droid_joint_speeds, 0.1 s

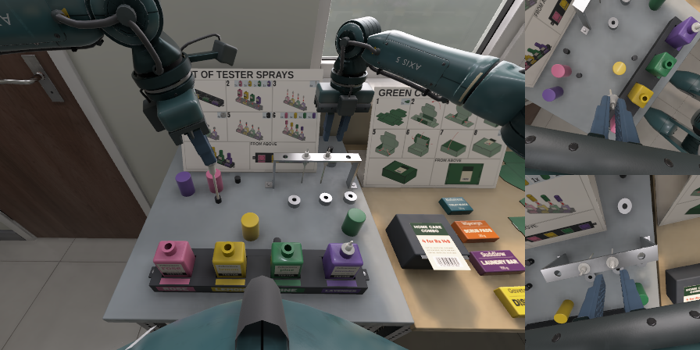R joints 93 26 -87 65 -89 95 39, 579 -173 182, -1 0 -100, 0 -100 0, 23. L joints 116 40 -99 112 -69 78 1, 411 92 261, 8 -20 -98, -94 -34 -1, 10. Torso joints 375. Base. Head 0 45. Camera 111 0 506, 71 0 -70, 0 -100 0

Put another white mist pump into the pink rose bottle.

[-0.03, 0.01, -0.01, -0.01, -0.02, -0.03, -0.02, 0.79, 0.15, 0.75, 0.08, 0.77, 0.08, 0.15, 0.07, 0.94, 0.000, 0.000, 0.000, 0.00, 0.00, 0.00]
